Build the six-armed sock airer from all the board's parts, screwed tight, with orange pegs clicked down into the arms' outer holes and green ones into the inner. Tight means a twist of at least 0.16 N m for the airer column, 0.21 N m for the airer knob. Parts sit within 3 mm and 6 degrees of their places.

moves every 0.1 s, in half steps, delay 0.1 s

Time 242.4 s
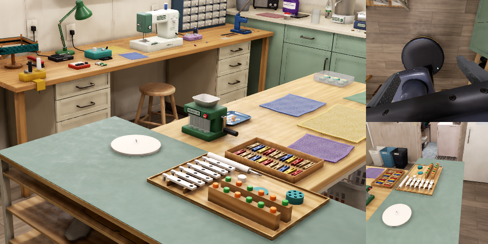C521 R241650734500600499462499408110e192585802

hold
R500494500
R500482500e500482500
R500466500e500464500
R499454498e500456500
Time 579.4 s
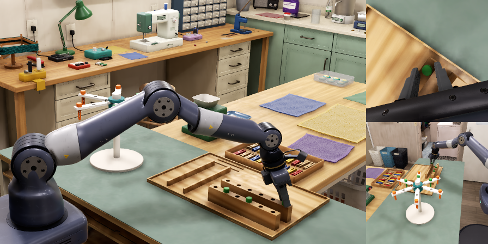C521 R588705625534594506516500401030e491621603

hold
hold
hold
hold
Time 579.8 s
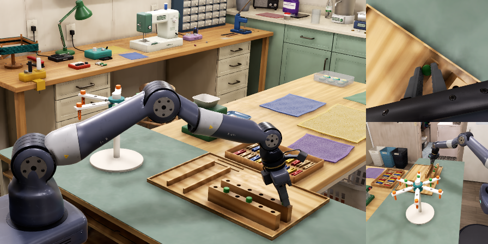C521 R588705625534594506516500401018e491621603

hold
R497476499
R497452499
R496422502
R490404507500498500500
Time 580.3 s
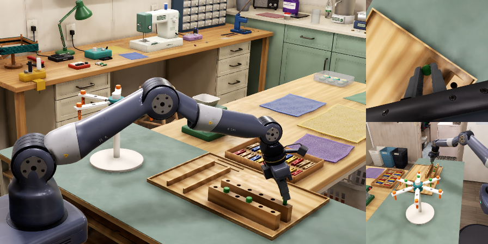C521 R588698625534594506516500401018e490619602

R463408529498492501500
R434426553499484503500
R414440571499480503500
R403450576497478504500
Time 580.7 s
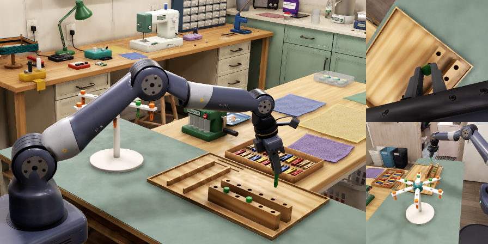C521 R579680634532594508524500403018e483607604

R400456580497478504500
R400456580499478503500
R399456581500476504500
R402456579500478504500
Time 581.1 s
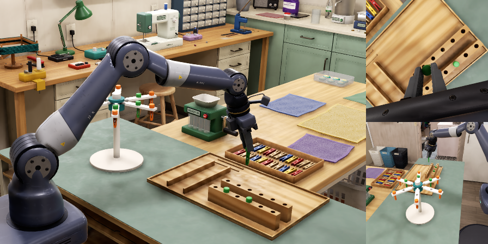C521 R558671651529595511540499408018e469593609

R401456582499478503500
R400456580501476502500
R399454582501476502500
R402456579501478502500
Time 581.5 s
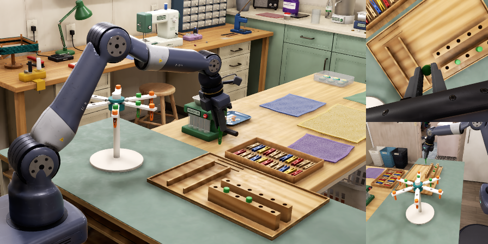C521 R534660671525595516557499418018e453583614

R402458579501478502500
R400456580501476502500
R401456582501476502500
R401456582501476502500
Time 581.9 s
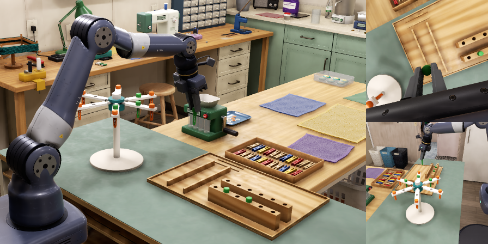C521 R515652687521596520568500427018e445580616

R400458580503476501500
R402462579503478501500
R400468580502478499500
R399476582502476499500
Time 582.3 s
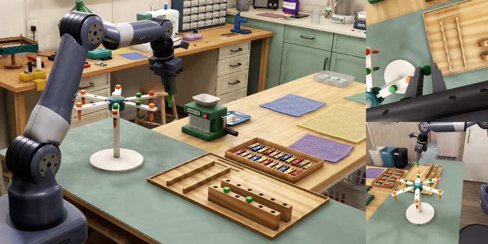C521 R494644705518596524580500440018e437579620

R396480584503476501500
R398486583503476501500
R399496582504478498500
R399500582504478498500
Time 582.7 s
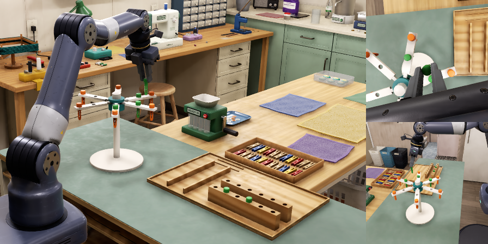C521 R469641726513595528590500457018e430583631

R406502577504478498500
R415504568504480498490
R431506555504484500500
R450508539503488501500
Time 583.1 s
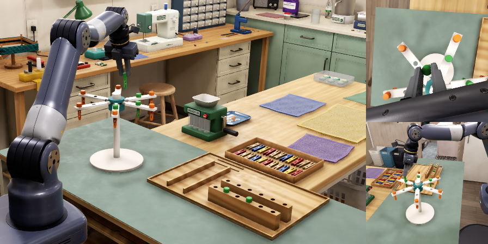C521 R450642742510594532595500470017e424589641

R470512521502494499500
R485516509502498499500
R494510501
hold
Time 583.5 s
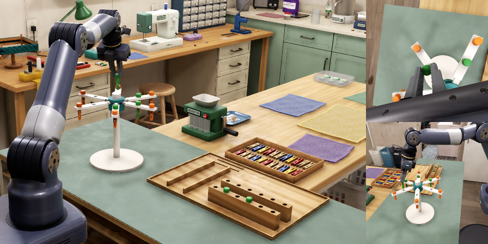C521 R446645745509594533596500473017e423591643

hold
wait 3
R504498494
hold
hold
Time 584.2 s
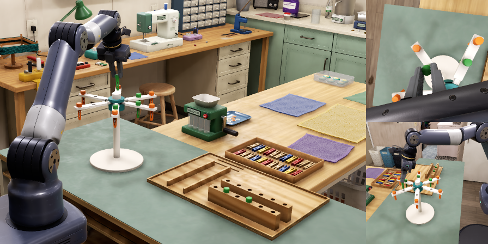C521 R446645745509594533596500473017e423590643

hold
R503500496498498501500
R503504496496498502500
R501512497496500502500
R500518496
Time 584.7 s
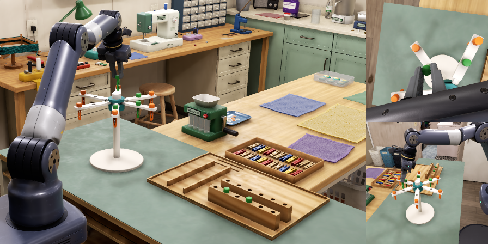C521 R446646745508594532596500474017e424591644

R500524496
R500526496
R500530496
R501528497
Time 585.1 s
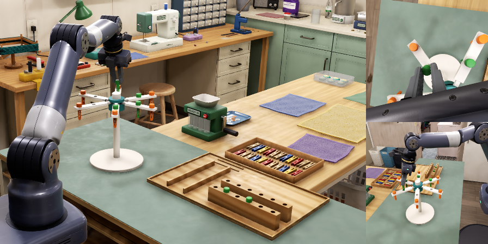C521 R446651745508595531596500473017e424592644

R501528497
R500528496
R500526496
R500520496
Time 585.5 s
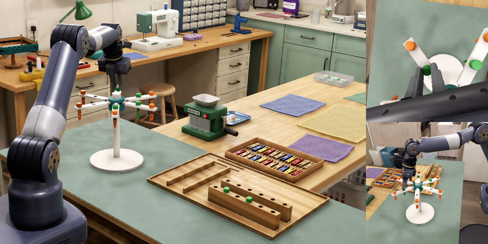C521 R446658745508595531596500473017e424592645

R500520496
R502524495
R502524495
R502522495
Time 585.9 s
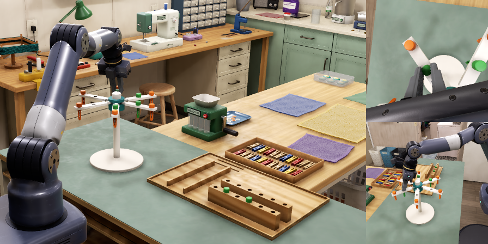C521 R446660745509594533596500474017e424592645

R502508495
R500492496
R500492496
R500494496
